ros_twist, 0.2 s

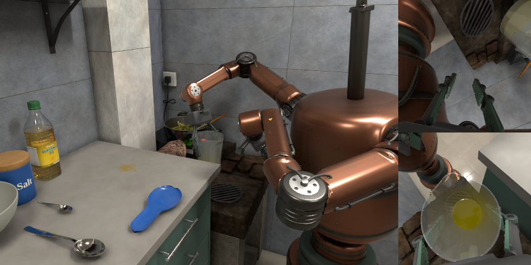R 419 -391 896, -15 36 -92, 94 34 -3, 111. L 264 -215 941, -53 -52 -67, 17 -84 52, 50. Camera 886 718 1428, -33 -88 -35, -93 36 0

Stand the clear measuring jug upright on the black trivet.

right_twist: {linear: {x: -0.100, y: 0.094, z: -0.188}, angular: {x: 0.03, y: 0.01, z: 0.50}}
right_gripper: {position: 0.102}
left_twist: {linear: {x: -0.004, y: 0.024, z: 0.011}, angular: {x: 0.05, y: 0.03, z: -0.03}}
left_gripper: {position: 0.050}
